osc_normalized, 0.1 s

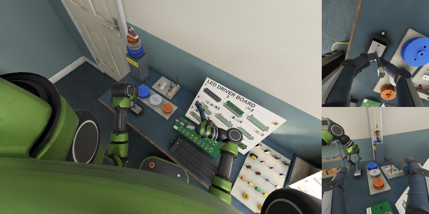R 418 -12 221, 53 85 0, 85 -53 0, 126, tips 0 -75 146, 12 74 147, -12 74 147. L 427 321 106, -4 6 -100, 100 -2 -4, 8, tips 0 13 147, 12 -6 144, -12 -19 147. Camera 92 22 848, 43 15 -89, 33 -94 0

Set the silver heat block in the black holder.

[0.000, 0.000, 0.000, 0.000, 0.000, 0.000, -1.00, 0.000, 0.000, 0.000, 0.000, 0.000, 0.000, 0.000, 0.000, 0.000, 0.000, 0.000, 0.000, 0.000, 0.000, 0.000, 1.00, 0.000, -0.019, -0.010, 0.000, 0.009, -0.004, 0.000, 0.000, 0.000]
